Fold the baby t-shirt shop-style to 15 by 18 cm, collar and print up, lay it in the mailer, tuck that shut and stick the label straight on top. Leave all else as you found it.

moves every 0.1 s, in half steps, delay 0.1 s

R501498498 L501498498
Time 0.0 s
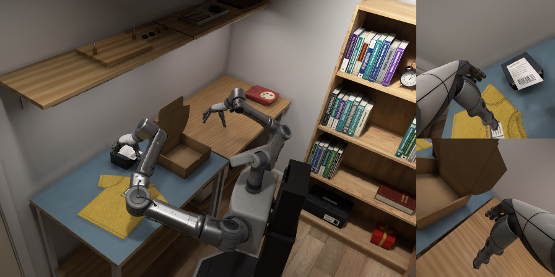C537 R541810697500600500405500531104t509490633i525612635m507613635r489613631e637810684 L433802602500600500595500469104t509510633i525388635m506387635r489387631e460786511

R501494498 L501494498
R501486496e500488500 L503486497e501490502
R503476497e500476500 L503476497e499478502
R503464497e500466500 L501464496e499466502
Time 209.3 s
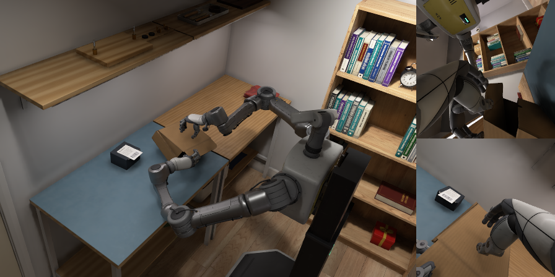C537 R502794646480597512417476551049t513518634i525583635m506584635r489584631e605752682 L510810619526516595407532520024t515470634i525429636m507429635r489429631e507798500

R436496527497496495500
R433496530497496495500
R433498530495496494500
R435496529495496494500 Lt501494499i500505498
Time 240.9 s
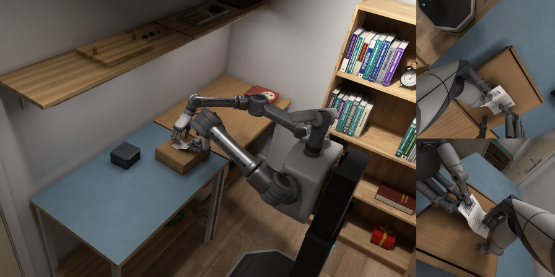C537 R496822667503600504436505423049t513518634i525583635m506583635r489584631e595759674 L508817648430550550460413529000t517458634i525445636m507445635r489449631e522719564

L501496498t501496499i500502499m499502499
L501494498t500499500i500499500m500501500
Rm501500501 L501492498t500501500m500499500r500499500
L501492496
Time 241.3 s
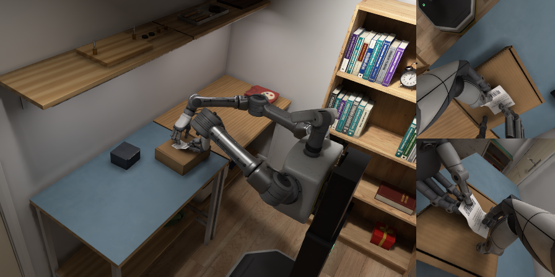C537 R496822667502600504436504423049t513518634i525583635m506583635r489584631e595759674 L508817649430550550459413529000t517458634i525444636m507444636r489449631e522719564

L501492496t500501500i500499500m500499500r500498500
L501492498t500502500i500499500m500499500r500498500
Ri501501500 L501492498t499505500i500494500m500495499r500494500
L503494497t499508500i500487500m500490499r500488500
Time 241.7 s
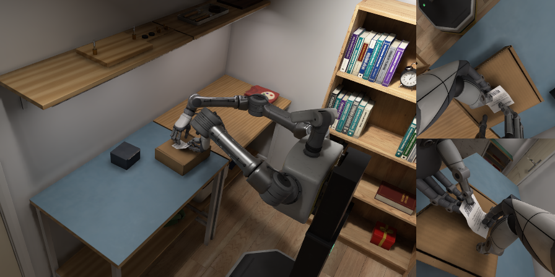C537 R496822667502600504436504423048t513518634i525583635m507583635r489584631e595759674 L508816649430550550459413529001t517459634i525443636m507442636r489447631e522718563

Rm499501501 L513496491t499508500i500486498m500487499r500491500
L520496487t499505500i499489498m499490499r500491500
L525496485t500501500i499496498m499495498r500494500
Ri499500500 L527496481t500499500i499500499m499499498
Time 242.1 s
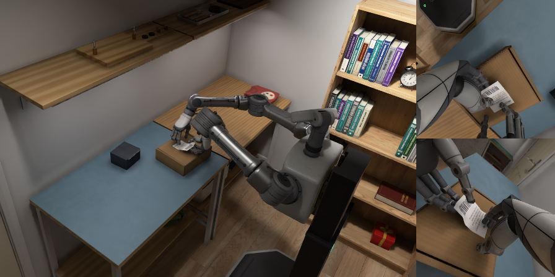C537 R496822667502600504436504423048t513518634i526583635m507582635r489584631e595759674 L510815648429550550460413529024t516468634i525428635m507428636r489436631e522717563

Rm500502501 L525498478i500504500m499502499
L521498477i501505501m500504501
Rm500502501 L519498478m500504501
L517498478m501504501
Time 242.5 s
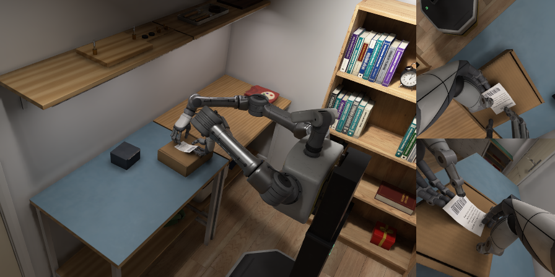C537 R496822667502600504436504423049t513518634i525583635m506582635r489584631e595759674 L515815644430550551460413529022t516467634i525430635m506428634r489431631e522716562

Rm500503501 L518496476
L517492472m500501500e500486492
Ri499500501 L514484467
L513478464
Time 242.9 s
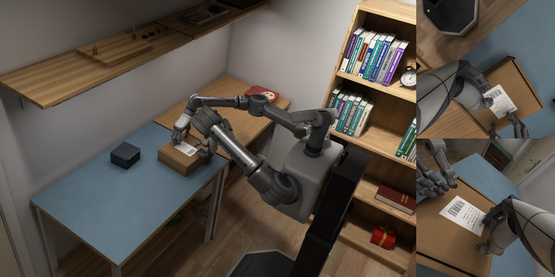C537 R496822667502600504436504423049t513518634i525583635m506582635r489584631e595759674 L519814639430550551460413529019t516467634i525432635m507432635r489431631e522713560

L512474460
Rm500503500 L509470457
L507468454
L505468456
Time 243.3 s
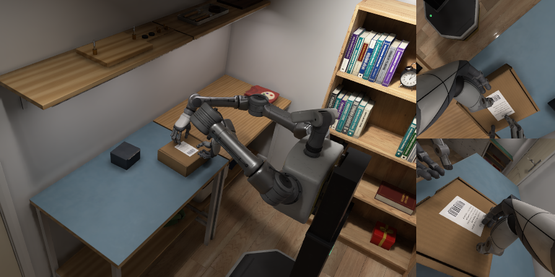C537 R496821667502600504436504423049t513518634i525583636m506584636r489584631e594759674 L521808630430550551460413529019t516467634i525432635m506432635r489431631e520706552

Rm500501500 L502478471
Ri500500499 L501492488
Rm500499500
hold
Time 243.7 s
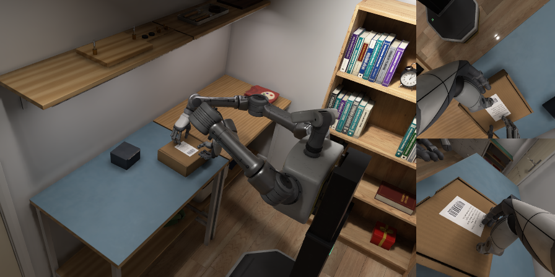C537 R496822667503600504436504423050t513518634i524583636m506585636r489584631e594759674 L522805625430550551460413529019t516467634i525432635m506432635r489431631e520703549

Rm500499500
Rm500499500
R502498499m500498500 L493494489t500503500i500497500m500497500r500497500
R502490499 L479488473
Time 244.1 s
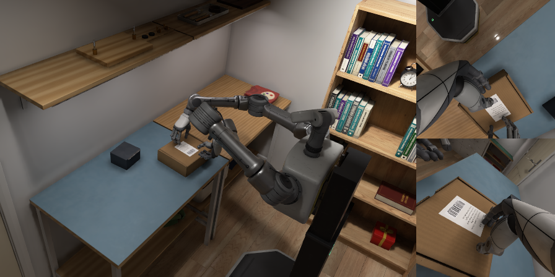C537 R496822667502600504436504423049t513518634i524583635m507584635r489584631e594759674 L521805625429550550460413529020t516467634i525431635m506431635r489431631e519703548

R511484493 L468482459i500497500m500497500r500497500
R522482482 L466480454t499504500i500496500m500496500r500496500
R540486472 L467480455t500503500i500497500m500497500r500497500
R553494463501498498500e543488531 L466482459t499505500i500495500m500495500r500495500
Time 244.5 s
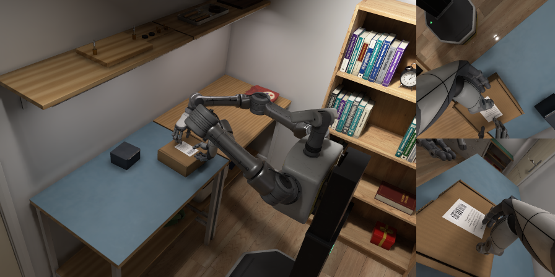C537 R499819665503600504436505423049t513518634i524583635m507583635r489584631e597757677 L515801617430550551459413529028t515471634i525427635m506427635r489427631e517701540

R550504465e536490525 L466484461t500502500i500498500m500498500r500498500
R537508473 L465486463t499504500i500496500m500496500r500496500
R522512483 L465486463t500502500i500498500m500498500r500498500e495490461
R509514490 L467486465t499505500i500495500m500495500r500495500
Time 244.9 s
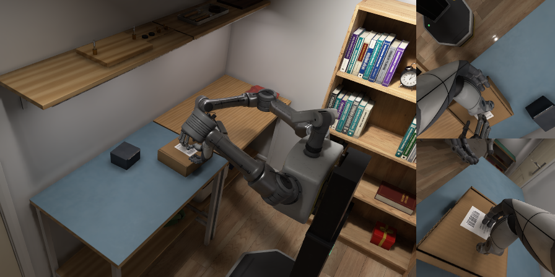C537 R509821659504600505437506423049t513518634i524583635m507583635r489584631e607755683 L507798608430550551459413529037t514476634i525423635m506423635r489422631e514698527

R503512497 L468486468t500502500i500498500m500498500r500498500
R502510499 L470488468t499505500i500496500m500496500r500496500
R502510499 L476492476t499506500i500494500m500494500r500494500
Rm500501501 L489496488
